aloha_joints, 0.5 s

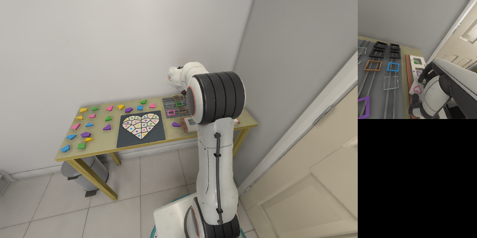R joints 7 19 97 -66 95 107, 567 -218 50, 15 -12 -98, -61 -79 0, 24, tips 24 35 155, 24 99 156, 9 62 97, -14 59 86, -30 57 78. Torso joints 332. Base. Camera 19 128 603, 68 -25 -69, -34 -94 0
[0.130, 0.328, 1.689, -1.153, 1.666, 1.868, 0.18, 0.024, 0.035, 0.155, 0.024, 0.099, 0.156, 0.009, 0.062, 0.097, -0.014, 0.059, 0.086, -0.030, 0.057, 0.078, 0.332, 0.000, 0.000, 0.000]

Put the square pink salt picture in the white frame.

[0.196, 0.487, 1.464, -1.172, 2.109, 2.004, 0.06, 0.024, 0.038, 0.154, 0.023, 0.096, 0.155, 0.009, 0.062, 0.097, -0.014, 0.058, 0.087, -0.030, 0.057, 0.078, 0.332, 0.000, 0.000, 0.000]
